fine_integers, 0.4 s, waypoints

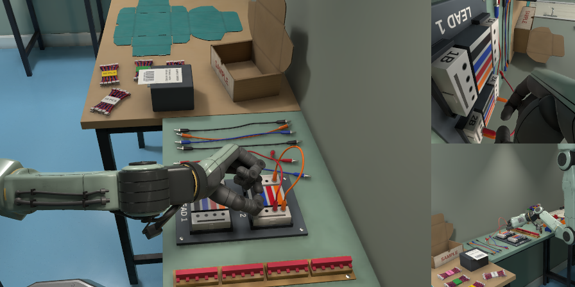R 560 -2 69, 85 -12 -51, 15 99 2, 4, tips 21 39 128, 24 70 131, 8 54 77, -14 51 69. Base. Camera 416 -525 633, 8 77 -64, 100 -9 1
56046,-210,6919,1718,20975,-750,359,2111,3936,12821,2442,7031,13136,836,5377,7726,-1354,5109,6910,0,0,0

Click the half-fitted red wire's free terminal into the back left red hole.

55430,3055,6990,4338,22719,-316,696,2211,3736,12821,2410,7501,13125,835,5215,8845,-1351,4858,7819,-20,0,0
